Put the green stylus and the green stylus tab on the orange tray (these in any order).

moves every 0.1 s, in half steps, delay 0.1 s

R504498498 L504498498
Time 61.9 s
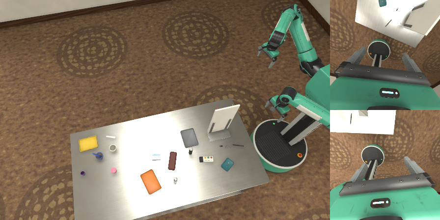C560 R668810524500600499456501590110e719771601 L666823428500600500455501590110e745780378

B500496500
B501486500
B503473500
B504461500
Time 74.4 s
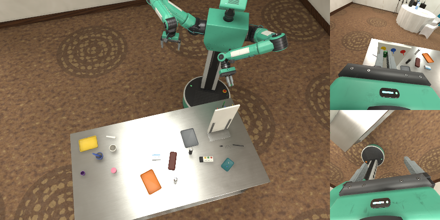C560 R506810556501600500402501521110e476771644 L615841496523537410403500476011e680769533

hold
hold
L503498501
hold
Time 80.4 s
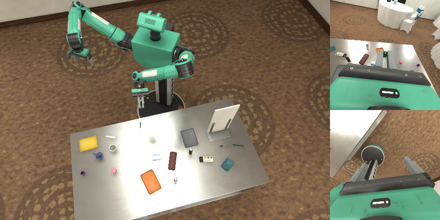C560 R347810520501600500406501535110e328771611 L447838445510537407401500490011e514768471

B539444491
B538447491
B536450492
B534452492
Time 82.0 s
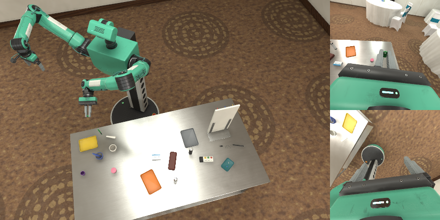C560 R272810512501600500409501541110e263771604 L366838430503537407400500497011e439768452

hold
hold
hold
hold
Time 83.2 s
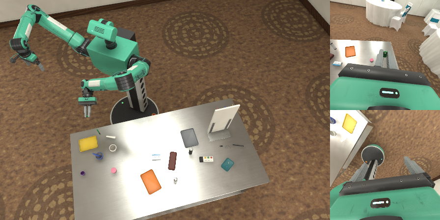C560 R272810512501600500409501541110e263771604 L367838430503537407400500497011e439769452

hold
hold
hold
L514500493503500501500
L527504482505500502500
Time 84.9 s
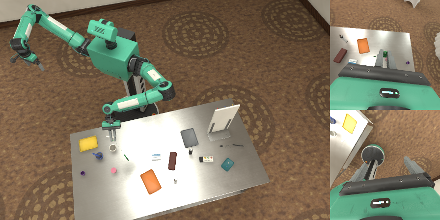C560 R273810511501600500409501541110e263771604 L418848386507571430401499489011e505793451

L605522416522496502500
L602526418522496502500
L593534427522496502500
L579546439521496501500
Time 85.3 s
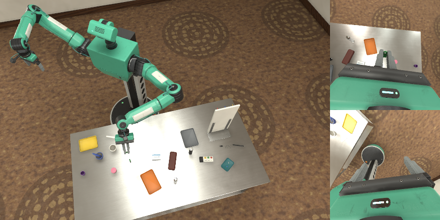C560 R273810511501600500409501541110e263771604 L440854368507582443401499486011e513802453

L564550449519498502500
L551550460516498501500
L537546472512498501500
L525542483507498501500e486510487
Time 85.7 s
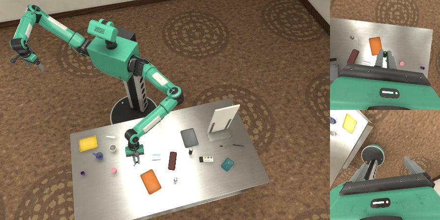C560 R273810511501600500409501541110e263771604 L453865358507589455401500484011e512807451

L514538493e491506491
L504532500
L499518503
hold
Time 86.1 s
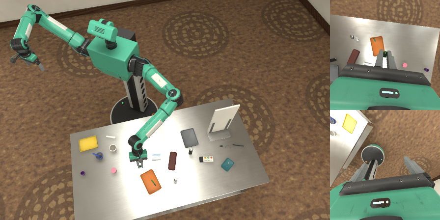C560 R273810511500600500409501541110e263771604 L455873356507590457401500484011e511808450

hold
hold
hold
hold
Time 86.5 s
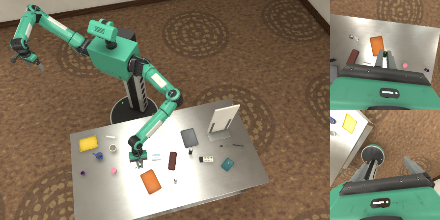C560 R273810511501600500409501541110e263771604 L455873356507590457401500484011e511808450

L498496505
hold
hold
L501498502
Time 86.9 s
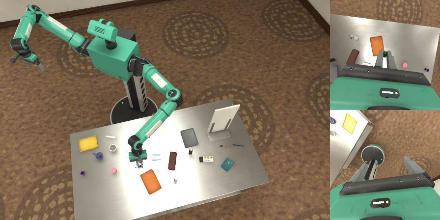C560 R273810511501600500409501541110e263771604 L455873356507590457401500484011e511808450

hold
hold
hold
hold
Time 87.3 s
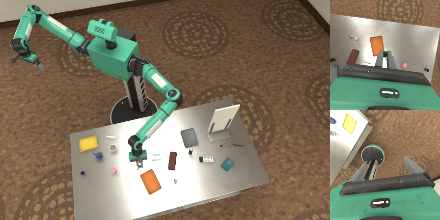C560 R273810511501600500409501541110e263771604 L455873356507590457401500484011e511808450

hold
hold
hold
hold
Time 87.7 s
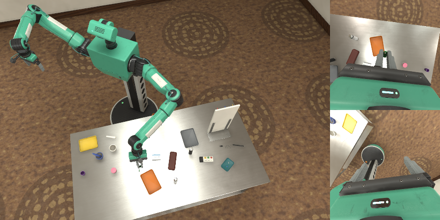C560 R273810511501600500409501541110e263771604 L455873356507590457401500484011e511808450

hold
hold
hold
hold
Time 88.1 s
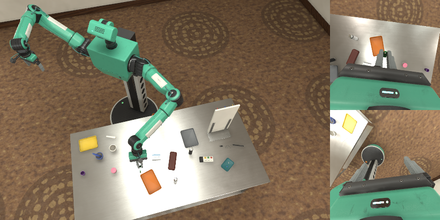C560 R273810511501600500409501541110e263771604 L455873356507590457401500484011e511808450

hold
hold
hold
hold
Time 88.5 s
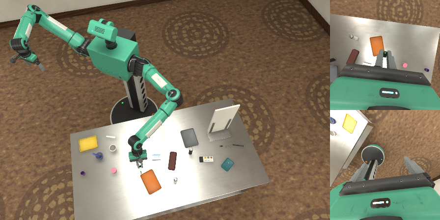C560 R273810511501600500409501541110e263771604 L455873356507590457401500484011e511808450

hold
hold
hold
hold
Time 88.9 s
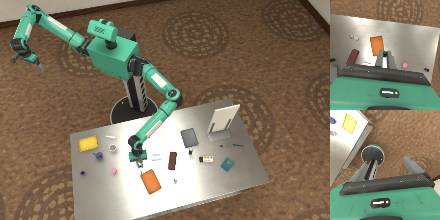C560 R273810511501600500409501541110e263771604 L455873356507590457401500484011e511808450

hold
hold
hold
hold
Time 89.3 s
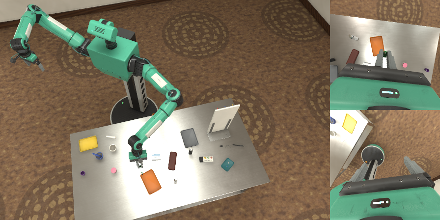C560 R273810511501600500409501541110e263771604 L455873356507590457401500484011e511808450

hold
hold
hold
hold
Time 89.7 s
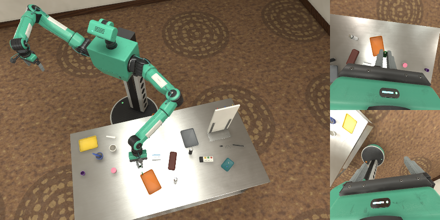C560 R273810511501600500409501541110e263771604 L455873356507590457401500484011e511808450

hold
hold
hold
hold
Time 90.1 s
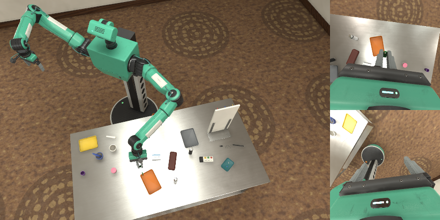C560 R273810511501600500409501541110e263771604 L455873356507590457401500484011e511808450

hold
hold
hold
hold
hold
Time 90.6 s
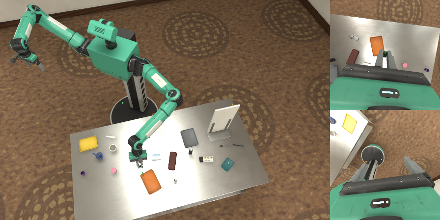C560 R273810511501600500409501541110e263771604 L455873356507590457401500484011e511808450

hold
hold
L518534477
L535570450
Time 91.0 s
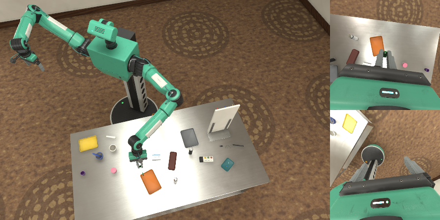C560 R273810511501600500409501541110e263771604 L455873355507590457401500484011e510809449

L542586438
L538582435
L533578442
L528576454497500499500
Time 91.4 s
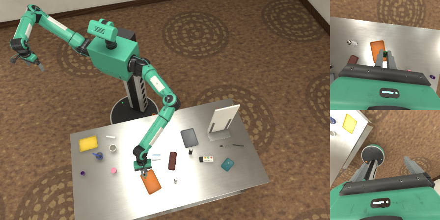C560 R273810511500600500409501541110e263771604 L463891342507590458401500484011e503818443

L521578467
L514580479e461540477
L507586492
L499590507
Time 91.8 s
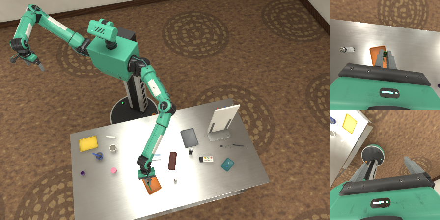C560 R273810511500600500409501541110e263771604 L467909335507590457401500484011e497827439

L503592528
L509592543
L515590551e515542508
L515590551e514546509
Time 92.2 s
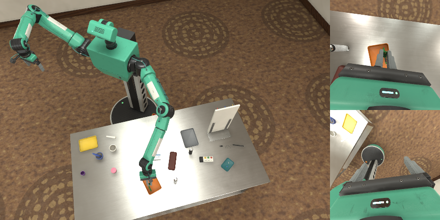C560 R273810511501600500409501541110e263771604 L468929341507590457401500484011e498835440

L512582545e508542507
L509570538
L506550529
L504530521
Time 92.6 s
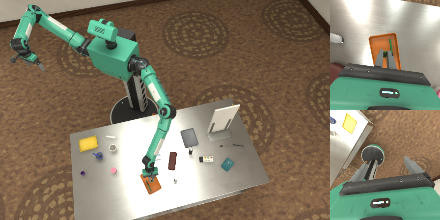C560 R273810511501600500409501541110e263771604 L470946349507590457401500484011e500841441

L502512512
hold
hold
hold
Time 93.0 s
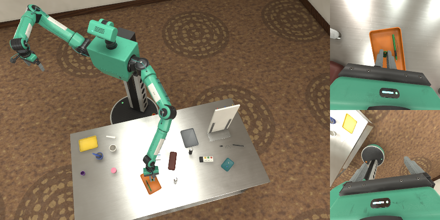C560 R273810511500600500409501541110e263771604 L471949351507590457401500484011e500842442

L497508504
L497520506
L496528509
L496530509
L497528508
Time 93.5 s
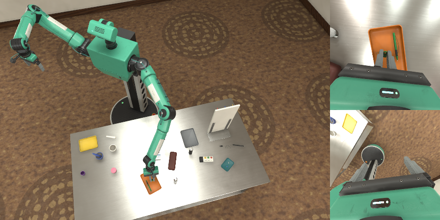C560 R273810511501600500409501541110e263771604 L470953352507590457401500484011e498845441

L498522505
L500514504
L499506503
hold
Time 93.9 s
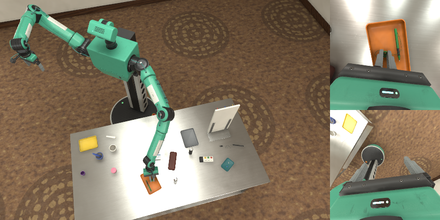C560 R273810511501600500409501541110e263771604 L470958353507590457401500484011e497848441

hold
hold
L501498502500500500515
hold
L499498503
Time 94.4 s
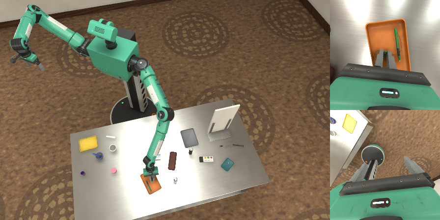C560 R273810511501600500409501541110e263771604 L470958353507590457401500484026e496848441

hold
L499490503
L500478504
L501456506
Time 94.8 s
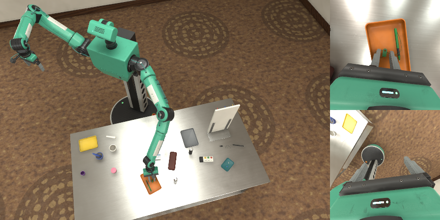C560 R273810511501600500409501541110e263771604 L469957353507590457401500484026e497847441

L499432507
L499410507
L498394510e536442513
L498390510
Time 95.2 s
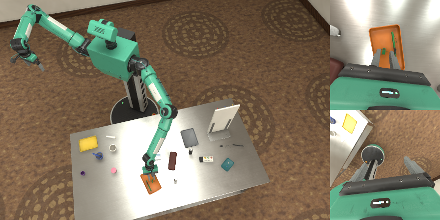C560 R273810511500600500409501541110e263771604 L469942354507590457401500484026e505836444

L498400510
L499422507
L500446504
L499470503
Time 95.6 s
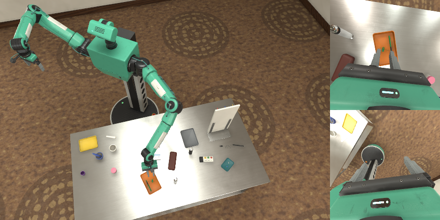C560 R273810512501600500409501541110e263771604 L469923355507590457401500484026e512829448

L501486502
hold
hold
hold
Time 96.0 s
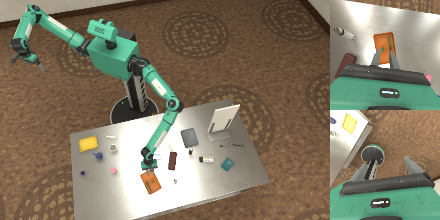C560 R273810511501600500409501541110e263771604 L469921355507590457401500484026e512828448

hold
hold
hold
hold
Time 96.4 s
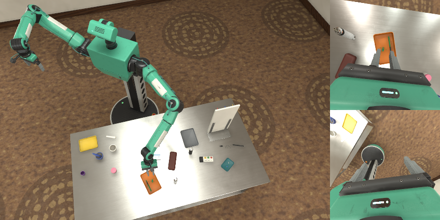C560 R273810511500600500409501541110e263771604 L469921355507590457401500484026e512828448

hold
hold
hold
hold
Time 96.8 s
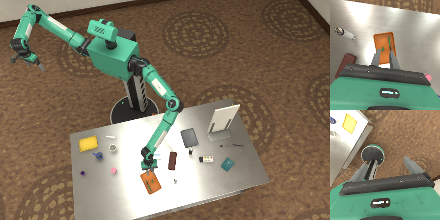C560 R273810511500600500409501541110e263771604 L469921355507590457401500484026e512828448

done
